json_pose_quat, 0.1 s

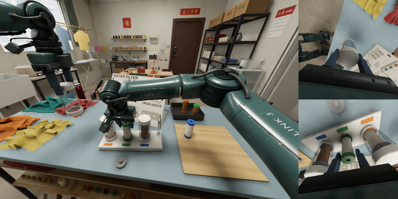R 484 66 114, 35 -7 -94, 20 98 0, 45. L 494 269 298, 0 0 -100, 100 -4 0, 55. Base. Head -5 28. Camera 120 -8 432, 88 -8 -46, -9 -100 0
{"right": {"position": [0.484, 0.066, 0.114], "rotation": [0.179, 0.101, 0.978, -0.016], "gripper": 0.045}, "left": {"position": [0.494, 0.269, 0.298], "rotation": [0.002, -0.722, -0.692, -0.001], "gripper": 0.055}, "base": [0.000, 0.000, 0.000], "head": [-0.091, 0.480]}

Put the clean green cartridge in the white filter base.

{"right": {"position": [0.484, 0.065, 0.114], "gripper": 0.063}, "left": {"gripper": 0.045}}
